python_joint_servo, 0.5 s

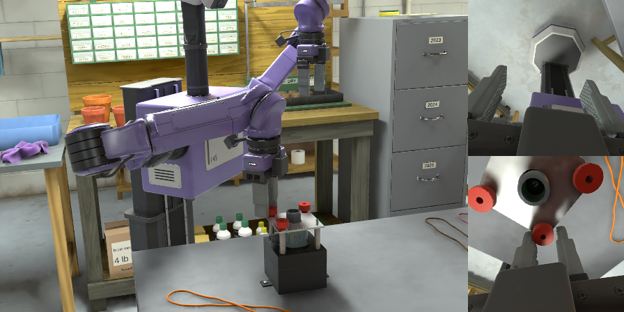R joints 129 74 67 118 -32 -122 86, 418 -311 148, 0 0 -100, -1 -100 0, 27. L joints 153 47 74 113 94 130 -161, 323 153 322, 0 0 -100, 0 -100 0, 94. Torso joints 684. Base. Camera 919 -1253 550, -50 82 -26, 86 51 -4
right.servo_j([2.255, 1.297, 1.177, 2.065, -0.554, -2.127, 1.502])
right.gripper.move(0.027)
left.servo_j([2.668, 0.816, 1.299, 1.965, 1.643, 2.264, -2.806])
left.gripper.move(0.094)
torso.move(0.684)
base.move(0.000, 0.000, 0.000)

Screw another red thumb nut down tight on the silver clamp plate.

right.servo_j([2.244, 1.261, 1.174, 2.031, -0.568, -2.105, 1.487])
left.servo_j([2.669, 0.817, 1.298, 1.966, 1.643, 2.264, -2.807])
base.move(0.000, 0.000, -0.001)
